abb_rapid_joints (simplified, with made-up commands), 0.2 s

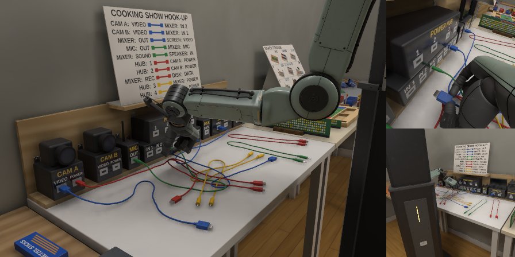R joints 45 5 85 -38 -76 111, 349 -447 58, 28 -29 -92, -80 -60 -6, 5, tips 23 39 128, 24 72 131, 8 54 76, -14 51 67. Torso joints 812. Base. Camera 624 500 426, -33 -90 -27, -94 35 -1
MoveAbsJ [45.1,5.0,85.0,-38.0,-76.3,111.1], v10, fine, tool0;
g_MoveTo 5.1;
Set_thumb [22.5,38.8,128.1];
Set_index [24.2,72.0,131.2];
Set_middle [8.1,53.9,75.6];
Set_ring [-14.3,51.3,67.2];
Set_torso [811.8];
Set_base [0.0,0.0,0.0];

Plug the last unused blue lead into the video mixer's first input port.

MoveAbsJ [44.8,8.1,78.8,-38.1,-72.8,112.5], v150, fine, tool0;
g_MoveTo 0.0;
Set_thumb [25.5,61.0,116.3];
Set_index [28.9,49.1,116.0];
Set_middle [8.2,53.9,75.5];
Set_ring [-14.3,51.4,67.1];
